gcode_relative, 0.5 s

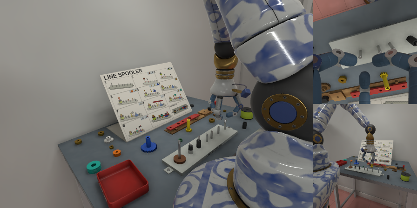R 186 -338 898, 1 0 -100, 94 34 1, 27, tips 0 -22 133, 18 10 132, -18 10 132. Base. Camera 131 288 1185, 43 -83 -35, -90 -43 -8

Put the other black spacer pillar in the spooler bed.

G91 G1 X-61.6 Y-90.2 Z-11.7 A-0.1 B-0.1 C-12.4 S27.5
M100 (index) 0.7 1.1 0.9
